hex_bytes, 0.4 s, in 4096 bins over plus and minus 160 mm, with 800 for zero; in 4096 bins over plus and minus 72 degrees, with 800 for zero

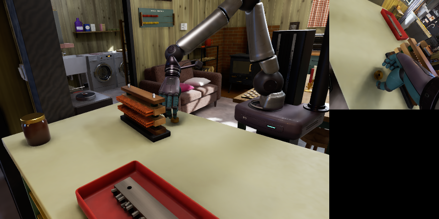R 27 298 756, 0 100 0, -21 0 -98, 53, tips 15 13 124, 21 81 125, 4 81 126, -12 82 122, -27 84 109. Base. Camera 1294, -1 35 94, 100 4 0

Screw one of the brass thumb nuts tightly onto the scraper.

7FC7F188880080080087D7FF8527F98017BE8008007D27FA7FF7CA8048057CE800800800800
